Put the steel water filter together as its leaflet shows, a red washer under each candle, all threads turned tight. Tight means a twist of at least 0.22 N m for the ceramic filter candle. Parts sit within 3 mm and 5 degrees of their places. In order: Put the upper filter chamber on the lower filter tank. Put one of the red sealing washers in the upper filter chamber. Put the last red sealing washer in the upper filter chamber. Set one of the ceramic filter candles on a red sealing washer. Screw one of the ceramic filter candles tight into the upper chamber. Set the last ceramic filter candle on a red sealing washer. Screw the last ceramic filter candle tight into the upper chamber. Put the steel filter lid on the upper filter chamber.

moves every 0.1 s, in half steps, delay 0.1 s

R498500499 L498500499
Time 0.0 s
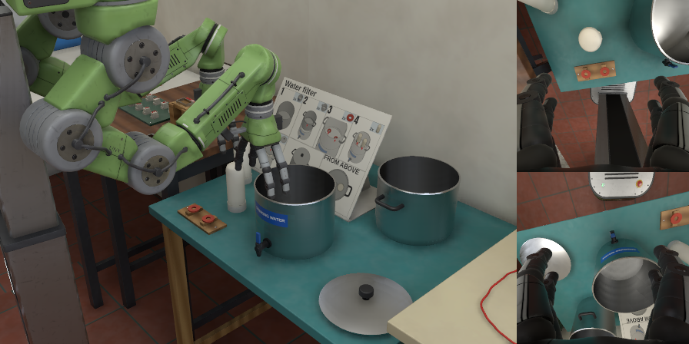C528 R497659540500600500452500587126t518426647i518574647m482574647r482426647e443625492 L469659594500600500549500413126t518574647i518426647m482426647r482574647e398623579

B503498499
B511494497
B522489495
B533484493
B542479491
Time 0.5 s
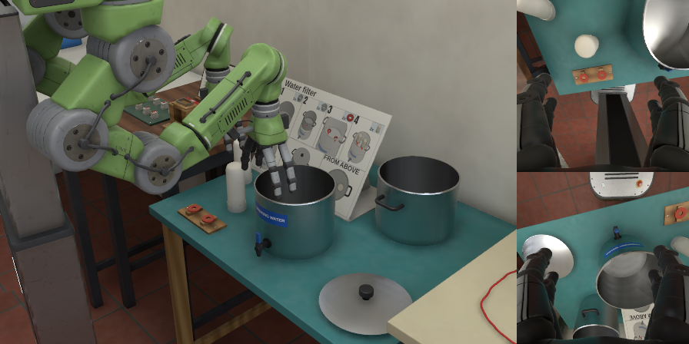C528 R503659539501600500453500588126t518426647i518574647m482574647r482426647e448625492 L475659594501600500548499412126t518574647i518426647m482426647r482574647e404624579

B549475489
L507500498 B553472488
B555471487
B554472487
B551473488
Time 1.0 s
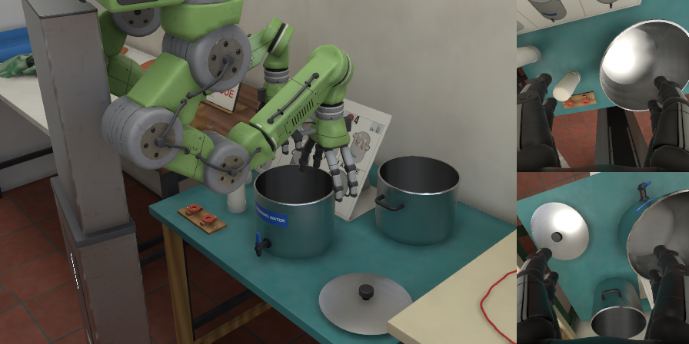C528 R536660535500600500456500590126t518426647i518574647m482574647r482426647e476625491 L511659591500600500544500410126t518574647i518426647m482426647r482574647e436623579

B547476489
B540480491
B531484493
B520489495
B510495497
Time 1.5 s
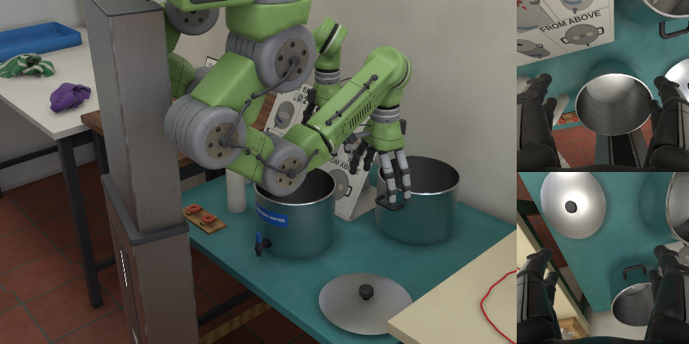C528 R561660531499600500460500591126t518426647i518574647m482574647r482426647e501625488 L539660588500600500541500409126t518574647i518426647m482426647r482574647e464623579

hold
hold
hold
R504500501
hold
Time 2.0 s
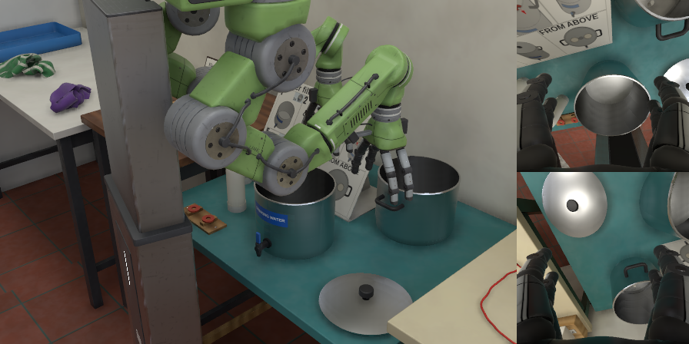C528 R561659531500600500460500592126t518426647i518574647m482574647r482426647e504625488 L538659587500600500540500408126t518574647i518426647m482426647r482574647e467623578

hold
hold
hold
hold
R502502507500506500500t500502500i500499500m500499500r500501500 L512506503500484500500t500498500i500502500m500502500r500498500
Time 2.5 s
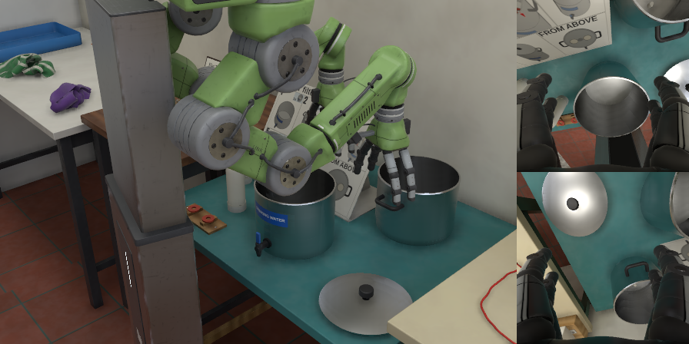C528 R562660530500600500460500592126t518426647i518574647m482574647r482426647e504624488 L539659587500600500540500408126t518574647i518426647m482426647r482574647e468623579

R513508514500510500500t500507500i500493500m500493500r500507500 L531516507500466500500t500493500i500507500m500507500r500493500
R519512520500516500500t500512500i500488500m500488500r500512500 L552522509500448500500t500488500i500512500m500512500r500488500
R524514524500520500500t500511500i500489500m500489500r500511500 L565524512500436500500t500489500i500511500m500511500r500489500
R528516527500524500500t500509499i500490499m500490499r500510499 L573522515501428498500t500491500i500511500m500511500r500489500e566510509
R527516531501526498500t500506500i500489500m500489500r500511500e519508514 L575518515501424498500t500494500i500511500m500511500r500489500e566496509
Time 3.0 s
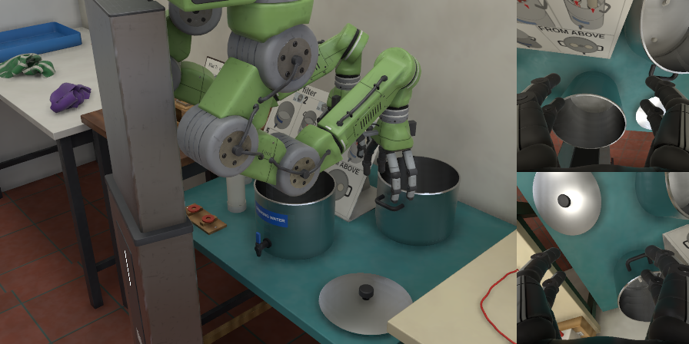C528 R567662535499600499473500596107t518439647i518562647m482562647r482438647e509627492 L551664590499600500575500433107t518562647i518438647m482438647r482562647e478628580

R525516530501526498500t500505500i500489500m500489500r500511500 L575514513501424498500t500495500i500511500m500511500r500489500e568492509
R525516530502524499500t500505500i500488500m500488500r500512500 L577508516503424497500t500495500i500511500m500511500r500489500
R527518531502524499500t500506500i500489500m500489500r500511500 L577508516503424497500t500494500i500511500m500511500r500489500
R529516531501526498500t500508500i500489500m500489500r500511500e530510525 L579506516501424496500t500493500i500511500m500511500r500489500e540506505
R527518531500526500500t500508500i500488500m500488500r500512500 L577508516501424496500t500492500i500512500m500512500r500488500
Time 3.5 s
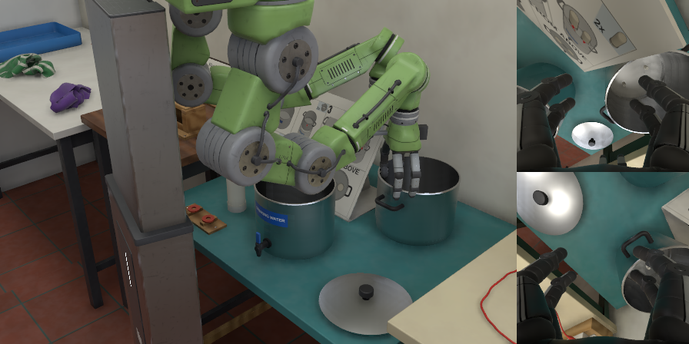C528 R574668544500600500497500600082t518448647i518545647m482545647r482455647e517630498 L572668594499600500600501499082t518553647i518454647m482454647r482546647e498627583

R525516530502526499500t500509500i500488500m500488500r500512500 L572510517501422498500t500491500i500512500m500512500r500488500
R525516528502526499500t500509500i500488500m500488500r500512500 L568510517501422498500t500491500i500512500m500512500r500488500
R525516528501524498500t500509500i500488500m500488500r500512500e525496522 L564512516501424496500t500491500i500512500m500512500r500488500e535500508
R523514528501522498500t500511500i500495500m500495500r500505500 L560514515501428496500t500490500i500505500m500505500r500495500
R520512524501520498500t500512500i500494500m500494500r500506500 L554514515501432498500t500488500i500506500m500506500r500494500
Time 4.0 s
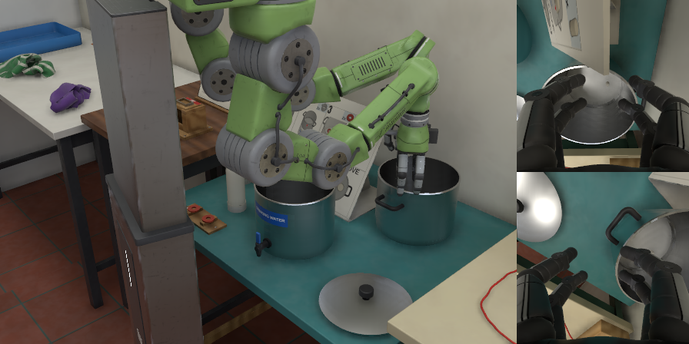C528 R582673552500600499520501598051t518461647i518528647m482528647r482472647e524632505 L592672599499600500576500565052t518539647i518471647m482471647r482529647e516625586

R515512519502516499500t500512500 L546512513501440498500t500488500
R514508517502514499500t500503499i500492498m500492498r500508498 L538512511501450496500t500496499i500507498m500507498r500493498
R509504511500510500500t500514496i500477492m500477492r500523492 L527510508501462496500t500486496i500523492m500523492r500476492
R506504508500508500500t500503500i500499500m500499500r500501500 L517506505501472498500t500496500i500501500m500501500r500499500
R501502504t500510498i500490497m500490497r500510497 L508502502501486498500t500489498i500511497m500511497r500489497
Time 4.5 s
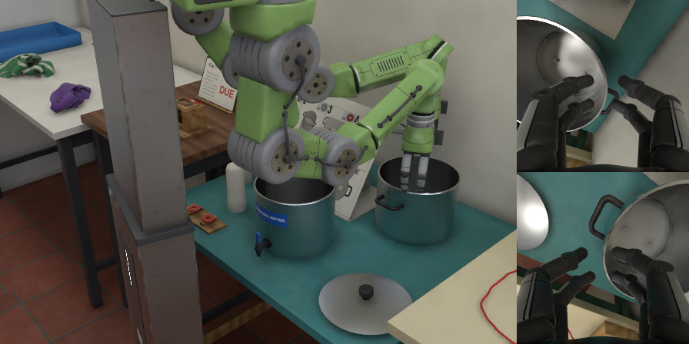C528 R586676557500600499533501594021t518477645i518514643m482514643r482486643e529632509 L603676603499600500538500592022t518523645i518486643m482486643r482514643e527621589

Rt500497502i500512504m500512504r500488504 Lt500503502i500489504m500489504r500512504
Li500492502m500492502
hold
hold
hold
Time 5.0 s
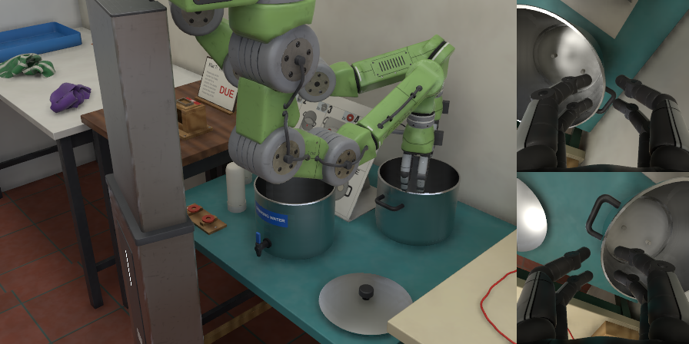C528 R587676557500600500535500594031t518477647i518523647m482523647r482477647e529633510 L604676603500600500535500594031t518524647i518477646m482477646r482523647e528621589

hold
L496498499
hold
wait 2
R499508498t500505500i500495500m500495500r500505500 L498508499t500495500i500505500m500505500r500494500
R501518498 L499518498498498499500
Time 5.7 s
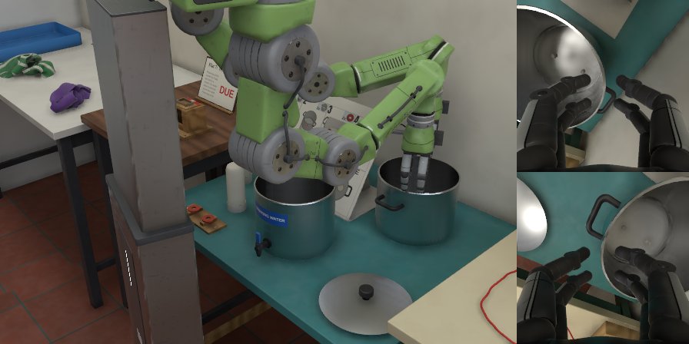C528 R587676557500600500535500594031t518477647i518524647m482524647r482476647e529633510 L604676603500600500535500594031t518524647i518476646m482477646r482524647e528621589

R501526498t500505500i500495500m500495500r500505500 L499526498t500495500
R500528500t500505500i500495500m500495500r500505500 L498528499t500495500i500505500m500505500r500494500
R500526500t500505500i500495500m500495500r500505500 L498528499t500495500i500505500m500505500r500494500
R498524499t500505500i500495500m500495500r500505500 L498524499t500495500r500494500
R496518499t500505500i500495500m500495500r500505500 L498516499t500495500i500505500m500505500r500494500
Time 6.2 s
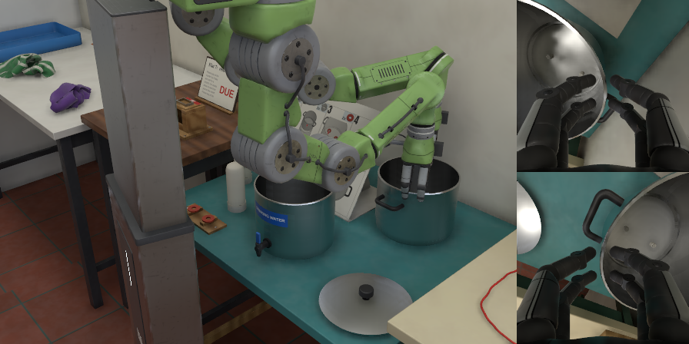C528 R587683557500600500535500594015t518485647i518516647m482516647r482484647e529636509 L604683603499600500534501594015t518515647i518484646m482484646r482515647e528623589

R496510499t500505500i500495500m500495500r500505500 L496510499t500495500i500505500m500505500r500494500
R498504499t500505500i500495500m500495500r500505500 Lt500495500i500505500m500505500r500494500
Rt500505500i500494500m500494500r500506500 Lt500495500i500505500m500505500r500494500
Rt500505500i500494500m500494500r500506500 Lt500495500i500505500m500505500r500498499
Rt500504500i500494500m500494500r500506500 Lt500499500i500505500m500505500r500499499
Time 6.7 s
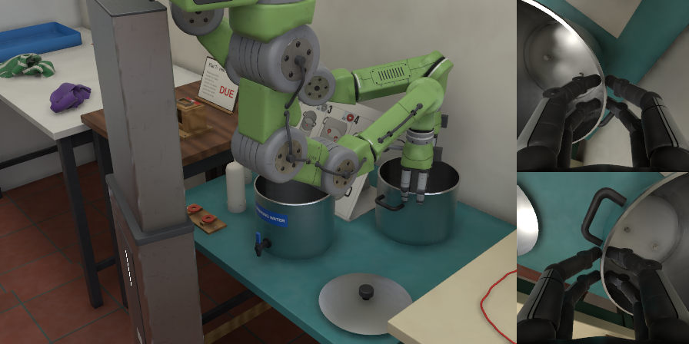C528 R587686557500600500535500594001t518492647i518509647m482509647r482491647e529638509 L604685603499600500534500594002t518509647i518490647m482491647r482508648e528623589

Rt500512494i500482491m500482491r500518491 L496500499t500498499i500503500m500503500r500497499
Rt500524484i500466476m500466476r500534476 Lt500486492i500518490m500518490r500478489
R498498499t500533475i500455461m500455461r500544461 Lt500473483i500534476m500534476r500461474
R498494499m500457462r500543463 L498496499t500465475i500544462m500544462r500453460
R498488499t500531477i500457463m500457463r500542464 L498490499t500467477i500543464m500543464r500454461
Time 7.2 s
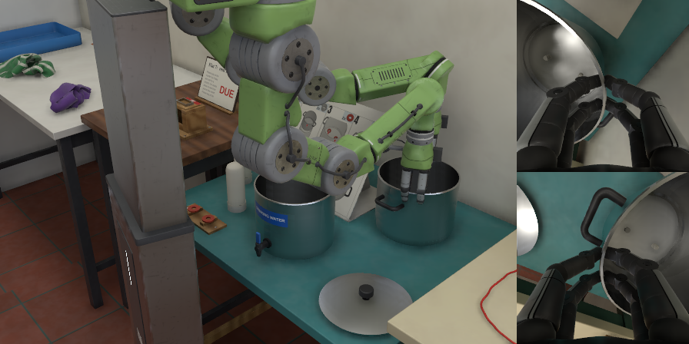C528 R587686557500600500535500594000t519495646i518506646m482506646r482495646e528638509 L604686603499600500534501594000t519506646i518494646m482494646r482506646e528623589

R498476499 L496476499r500455462
R500464500501500498500m500458464 L496462499e500498500
R510454495501492498500 L494452498501492498500e500498500
R520448487500482500500 L489450495500482500500e502498501
R530450482500474500500 L488452492500474500500e501496498
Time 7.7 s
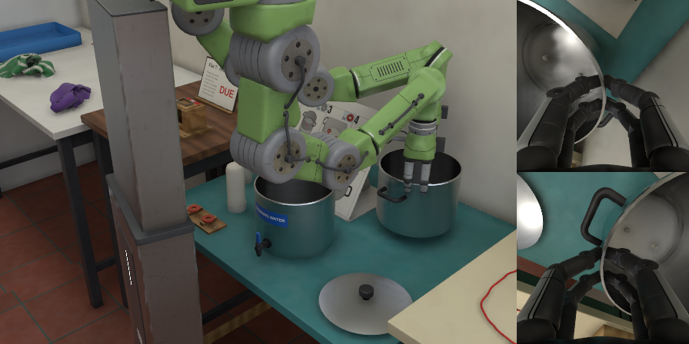C528 R589678556501600500530500595000t519495645i518506646m482506646r482495646e529635509 L603678603500600500530500595000t519505645i518494646m482494646r482505646e527624589

R537460481500470500500e516480502 L484458491500470500500e497496497
R538464484500468500500 L484462491500468500500
R537462486500468500500 L482466491500468500500
R535462487500470500500 L481466488499468502500
R534464489500470500500 L481466486499470502500
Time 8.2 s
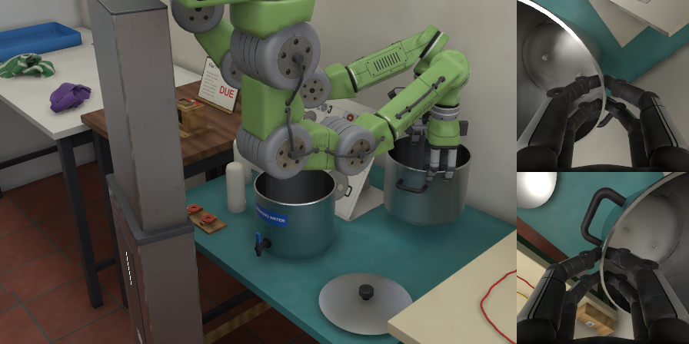C528 R599668552500600501502499600000t519495645i518506646m482506646r482495646e536627510 L599668601501600500502500600000t519505645i518494646m482494646r482505646e525624588

R536466492500468500500 L481466486500470500500
R535466493500468500500 L479468486500468500500
R533466495501470498500 L480468484500468500500
R532466497501470498500 L482468482500468500500
R532466499500470500500 L480468482500470500500
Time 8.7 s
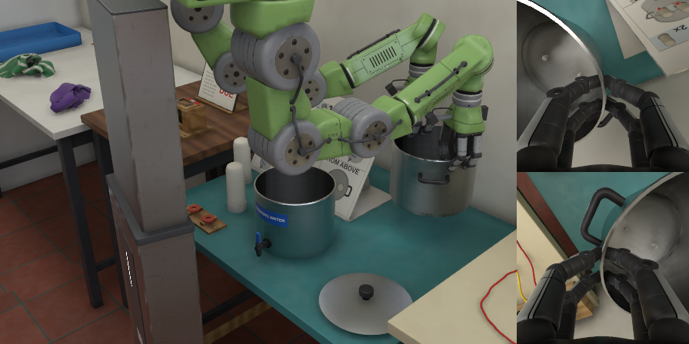C528 R609660550500600501472499596000t519495645i518506646m482506646r482495646e543619512 L595660597501600500472500596000t519505645i518494646m482494646r482505646e522624586

R531468501500470500500 L481468480499470502500
R530468503501470498500 L483468479499470502500
R530468503501468498500 L483468479500468500500
R528468504500468500500 L482468476500468500500
R526468505500470500500 L482470474500470500500
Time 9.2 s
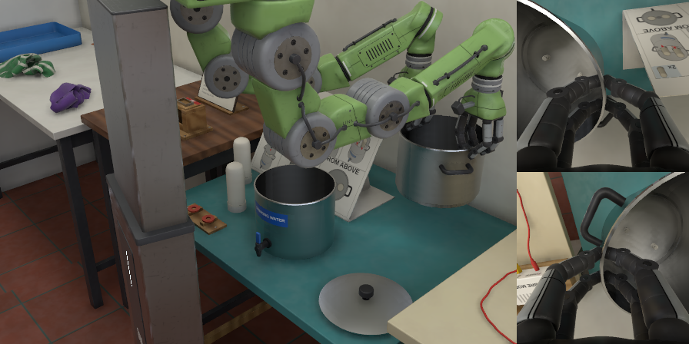C528 R618653551500600501445499583000t519495645i518506646m482506646r482495646e551610514 L591652591500600500445500583000t519505645i518494646m482494646r482505646e519619584

R527468508501470498500 L484470475500470500500
R527468508501470498500 L485470473500470500500
R524468509501470498500 L487470471500470500500
R524468509501470498500 L487470471500468500500t499470478i500543463m500543463
R522468510501470498500 L488468469500468500500
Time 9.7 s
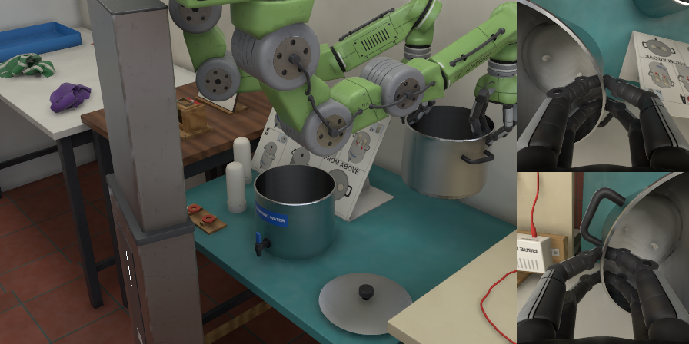C528 R626645553500600501423499564000t519495645i518506646m482506646r482495646e558601517 L588645584500600500423500564000t519505645i518494646m482494646r482505646e516611581

R520468510498470499500r500541466 L490470470500470500500
R518470511498474499500 L491472473500474500500
R514474510501478498500 L493476475500478500500
R510480507501482498500 L495480482500482500500
R505484504501488498500e515496506 L496486486500488500500
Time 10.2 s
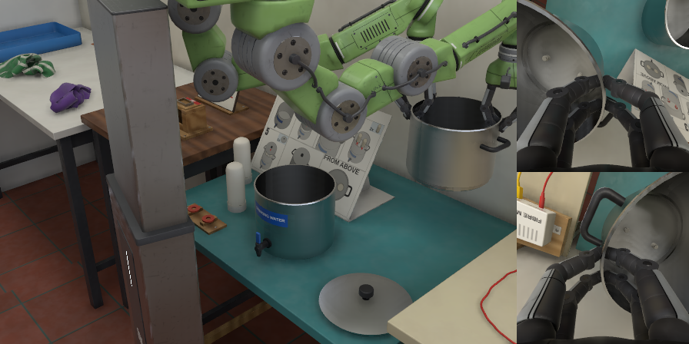C528 R631639556499600500409499542000t519495645i518506646m482506646r482495645e564591520 L587639576500600500409500542000t518505645i518494646m482494646r482505646e514605577

R501490502e511504505 L496490493
Re507502504 L494496498500500500500
R498494499
hold
hold
B495502501
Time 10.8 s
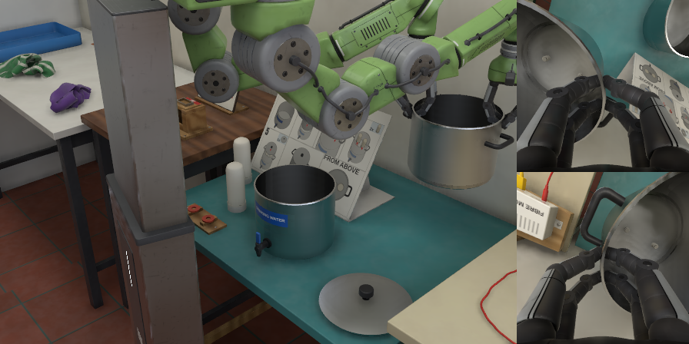C528 R632638557499600501407499538000t519495645i518506646m482507646r482495645e565591521 L587637575500600500407500537000t518505645i518494646m482494646r482505646e514603576

B487505503
B477508505
Rt499530478m500457463 B467512508
Lt500470480r500456463 B458515510
B451518511
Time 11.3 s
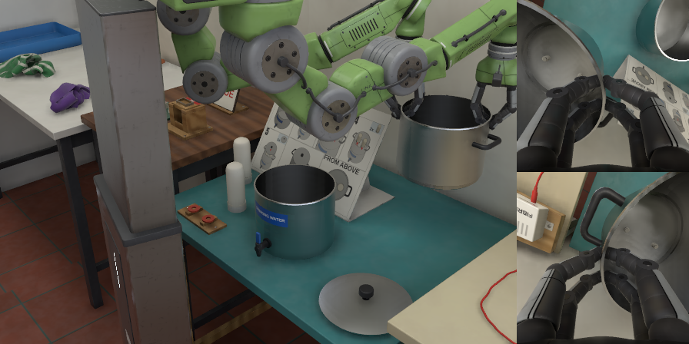C528 R623638559499600501407499536000t519495645i518506646m482507646r482495645e555591522 L578638576500600500407500536000t518504645i518493646m482494646r482505646e503603576

B446520512
B441522513
B438522514
B436523515
B436523515
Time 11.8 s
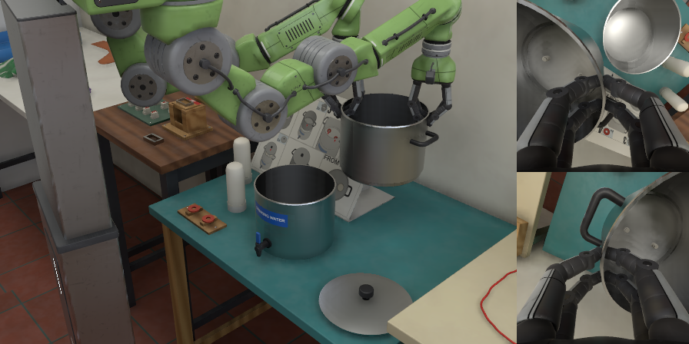C528 R589638564499600500405499532000t518495645i518506646m482506646r482495645e524591524 L542638579500600500405500532000t519504645i518493646m482494646r482505646e469603576

B437523514
B440521514
B445520513
B451518512
B458516510
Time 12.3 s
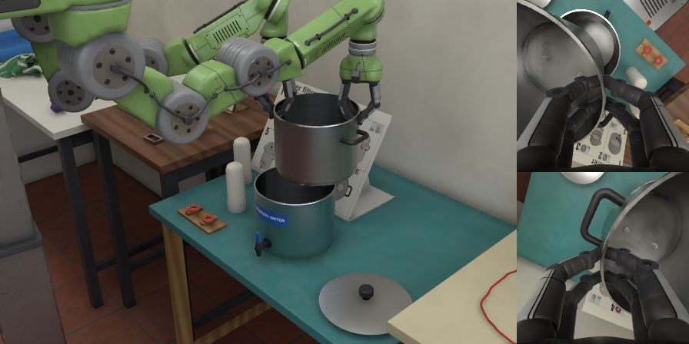C528 R550637567500600500404500527000t518495645i518506646m482506646r482495645e489591524 L503637580500600500404500526000t519504645i518493646m482494646r482505646e432603573

B466512508
B474509505
B484506503
B493503502
hold
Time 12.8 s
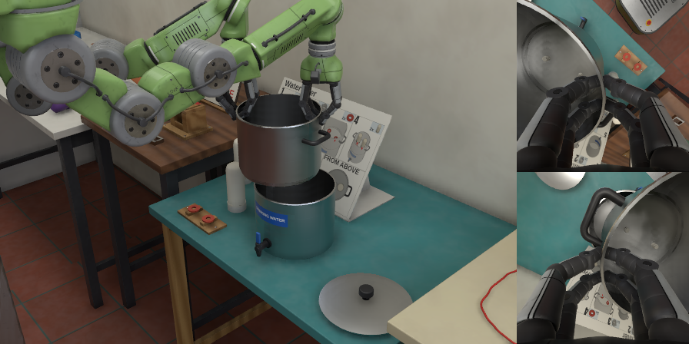C528 R531637568500600500403500524000t518495645i518506646m482506646r482495645e471591524 L484637580501600500403500524000t519504645i518493646m482494646r482505646e413603571

hold
Rr500540467
hold
hold
hold
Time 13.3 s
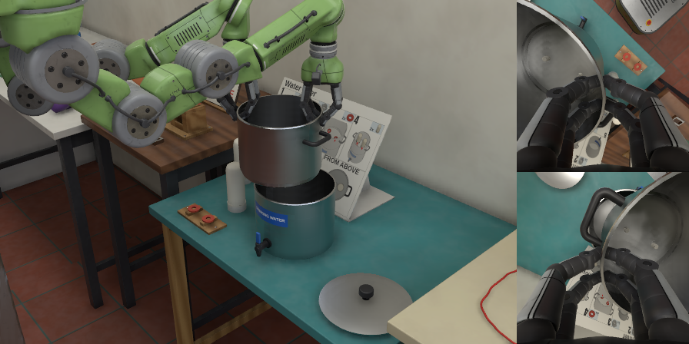C528 R532638569499600501403499524000t518495645i518506646m482506646r482495645e471591523 L485638580500600500403500524000t519504645i518493646m482494646r482505646e412603571

hold
hold
Lt499471480i500544462m500543462
R498496499500500500500 L498496499500500500500
R499496497 L499496497
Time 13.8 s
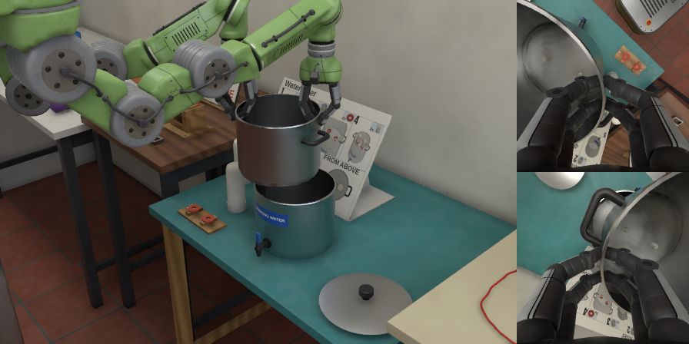C528 R532638569499600500403499524000t518495645i518506646m482506646r482495645e471591523 L484637580500600500403500524000t519505645i518493646m482494646r482505646e412603571

R502498495 L502498496
R509500491 L510502493
R515502487500504500500 L517504492500504500500
R520506485 L521506492e522498499
R522508486501504498500 L522508490501504498500e521492498
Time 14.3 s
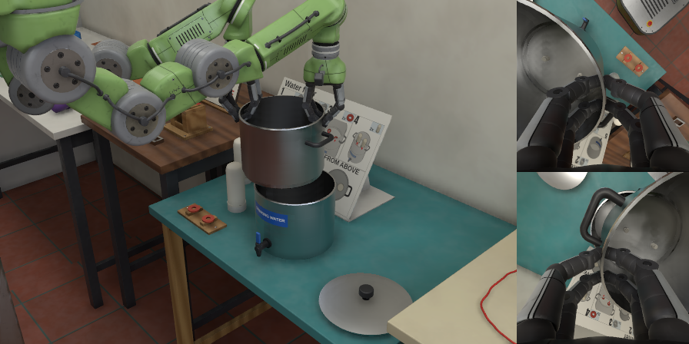C528 R534638567499600501403499524000t518495645i518506646m482506646r482495646e472591523 L487638578500600500403500524000t518505645i518494646m482494645r482505646e415603571

R521510488 L522512490e517494497
R517512488e511498500 L518512490e518500499
R511514490e513502499 L511514494e513502499
R505516494500502500500e511510500 L506516496501504498500e506498501
R502514496 L500516500
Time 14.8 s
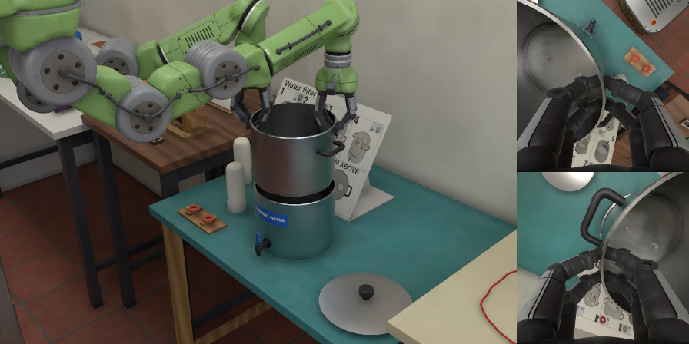C528 R540643564499600501403499526000t518495645i518506646m482506646r482495646e476591522 L493642576500600500403500525000t518505645i518494646m482494645r482505646e419602570

R498510499 L497512501
R496510500499502497500 L496512500
R494510499 L496512500
R495508498 L496510500
R496510498 L496510500
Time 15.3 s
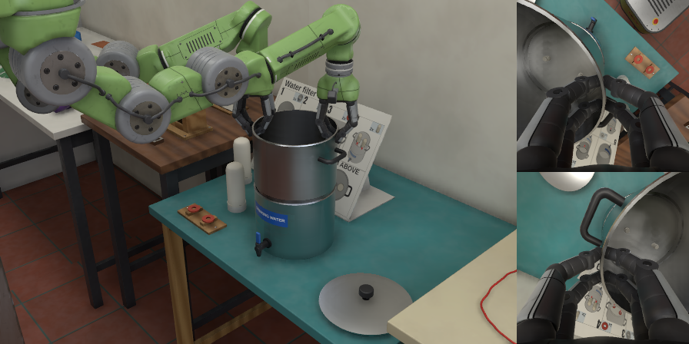C528 R541647564500600501404499526000t518495645i518506646m482506646r482495645e476595522 L494647576500600501403500526000t518505645i518494646m482494645r482505646e419604569

R496512498 L496512500
R496508500 L496510500
R496504500 L495504502
L495504502
hold
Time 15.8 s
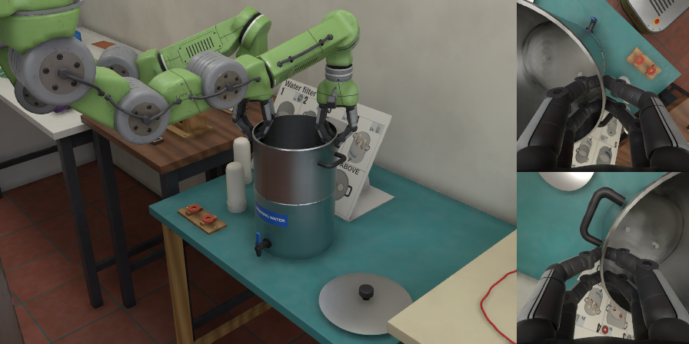C528 R541650564500600501404500526000t518495645i518506646m482506646r482495645e476596522 L494649576501600500403500526000t518505645i518494646m482494645r482505646e418606570

hold
Rt500517491i500475485m500474485r500523487 Lt500484492i500526484m500526484r500474485
R496500498t500499500i500499500m500499500r500501500 Lt500499500i500501500m500501500r500499500
Ri500501500m500501500r500499500 L496502500t500501500i500499500m500499500r500501500
R496496498t500499500i500501500m500501500r500499500 L496498500t500502500i500499500m500499500r500501500
R496482498t500499499i500501499m500501499r500499499 L497484501t500502499i500499499m500499499r500501499
R493462501t500498499i500502499m500501499r500498499 L497466503500500500500t500502499i500499499m500499499r500502499
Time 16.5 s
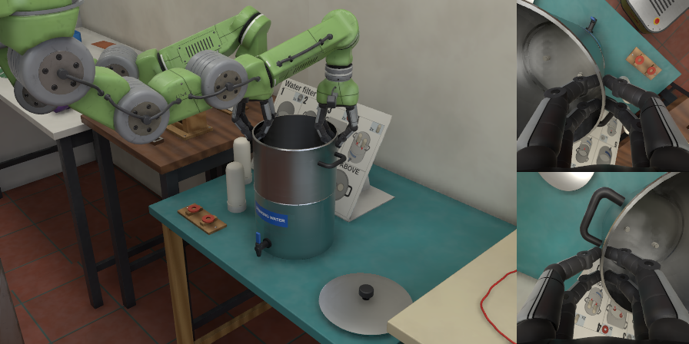C528 R541649564500600500404500527000t518492646i518508647m482509647r482493646e476596522 L494649576501600500404500526000t518507646i518491646m482491647r482507647e418606570

R476440505500496500500t500490500i500509500m500508500r500490500 L490442513500494500500t500509500i500492499m500492499r500510499
R452434509500494500500t500485501i500516500m500515500r500485501 L480434530500488500500t500515501i500487501m500486501r500517500
R422450517500490500500t500482501i500518500m500518500r500482500 L465452559500480500500t500519501i500482501m500482501r500519500
R401470525499486502500t500489501i500513500m500513500r500487500 L454482582500472500500t500519501i500481501m500480501r500519501
R390482529499486502500r500492500 L455510594499466502500t500515500i500484500m500483500r500515500e477508540
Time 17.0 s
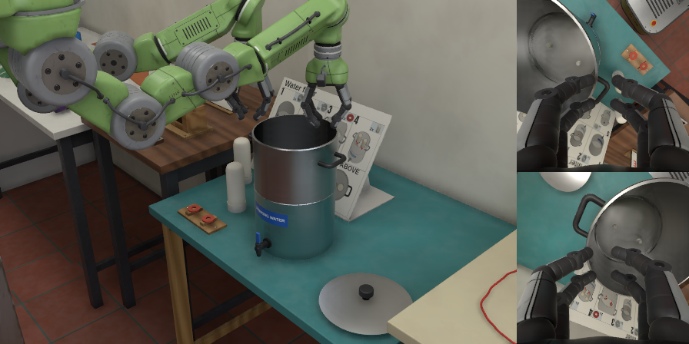C528 R532637566500600501403500523028t518478646i518521646m482521646r482480646e470592522 L490637583501600501402501518026t518522646i518480646m482480646r482522646e416598573

R389488531499486502500 L462530595499466502500m500489500e482518540
R391492532498486504500 L466544590500468500500e484526536
R391496532497484503500 L468554585502470501500e481530533
R392500530497484501500 L470556581502470501500t500501500i500499500r500501500e483530532
R392510530499482502500 L471558579502470501500
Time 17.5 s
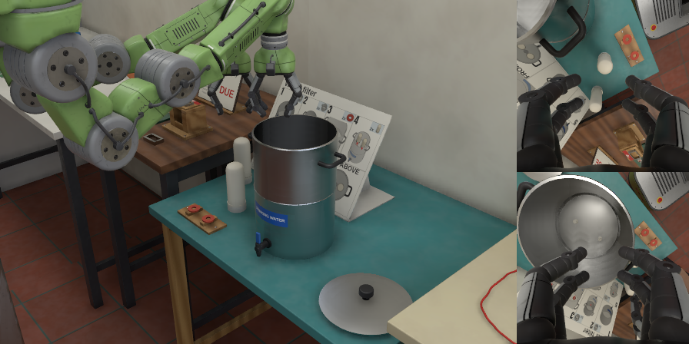C528 R504633574501600501400501509040t518472647i518528646m482528646r482472646e452594521 L480645608500600500401500487057t518536646i518464646m482463647r482536646e410604582

R396528530498478504500 L473560580501472498500
R404546527498476504500 L473558580501472498500
R416568521499474502500 L473560580503472499500
R429582516499474502500 L474556576503472499500
R442592511499472502500 L478550564501476498500
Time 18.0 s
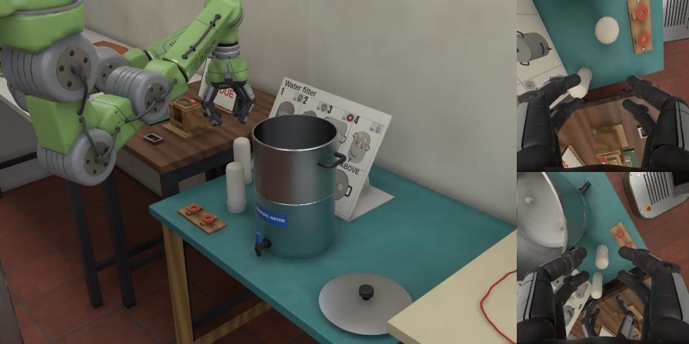C528 R478643582500600500401500489040t518472647i518528646m482528646r482472646e438603519 L473662630500600500408500461058t518537646i518464646m482463647r482536646e407614591

R453598507502472501500 L482540554501480498500
R461602504502472501500 L486530540503486499500
R466604502502472501500 L490522528503490499500
R472604503502472501500 L494510513
R479606504502472501500 L497500501500498500500
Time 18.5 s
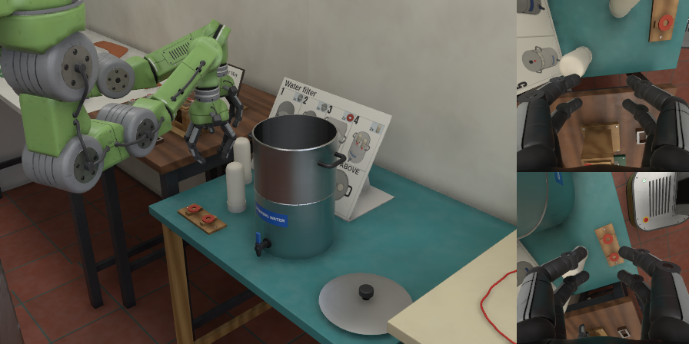C528 R465670584499600500407499463040t518472647i518528646m482528646r482472646e431621516 L468673644500600500416500446058t518537646i518464646m482463647r482536646e406619598

R482606505500472500500 L499498497
R487602505503474499500
R490592507503478499500
R492578507503482499500
R497556507503486499500
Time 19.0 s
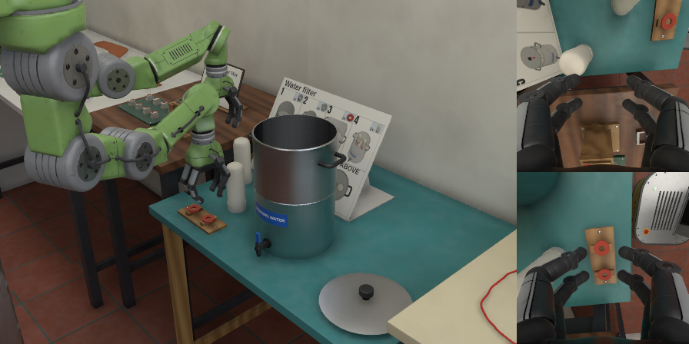C528 R461698586499600499419499442040t518472647i518528646m482528646r482472646e430632516 L468673645500600500417500445058t518537646i518464646m482463647r482536646e406619598

R499540506503490499500
R499520502
hold
hold
hold
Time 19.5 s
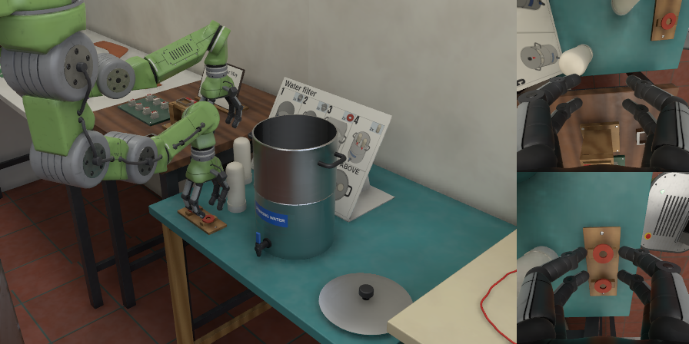C528 R460708588499600500423499436040t518472647i518528646m482528646r482472646e430635518 L468673645500600500417500445058t518537646i518464646m482463647r482536646e406619598

R501498498500500500500
hold
R501504498t500506500i500495500m500495500r500505500 L499498497
R499516497t500512500i500490500m500489500r500511500
R500524496t500512500i500489500m500488500r500512500
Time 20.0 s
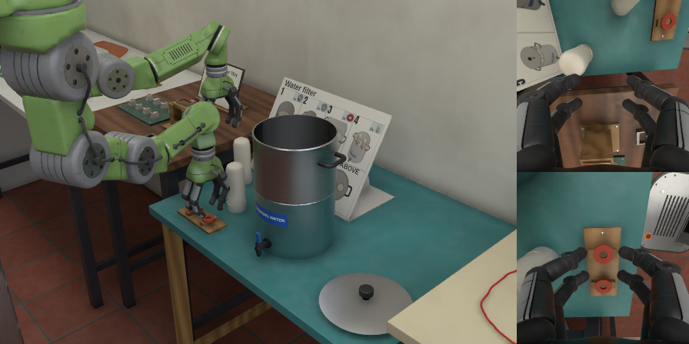C528 R461708588499600500423499436038t518473647i518528646m482527646r482473646e430635518 L468673644500600500417500445058t518537646i518464646m482463647r482536646e406619598

R500528496t500506500i500489500m500489500r500510500
R499524497t500504500i500496500m500495500r500505500
R499516497i500496500m500497500r500503500
R499510497t500505499i500497499m500496499r500504499
Rt500508497i500491497m500491497r500509497
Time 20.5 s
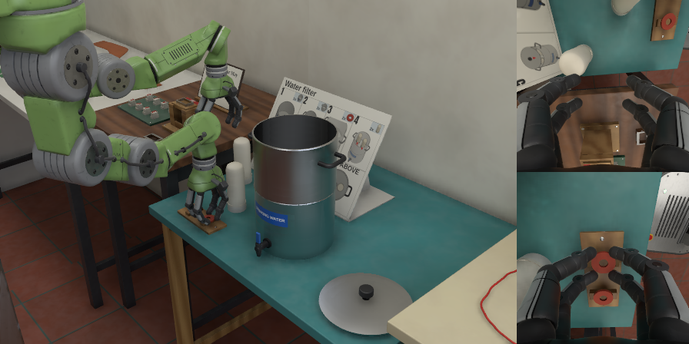C528 R461714588499600500423499436015t518485647i518516646m482515647r482485647e430636518 L468673644500600500417500445058t518537646i518464646m482463647r482536646e406619598

Rt500509496i500489495m500488495r500511495
Rt500507497i500491497m500491496r500508497
Rt500505498i500495498m500494498r500504498
R499498497t499503499i500497500m500497499r500502500
R499496497m500496499
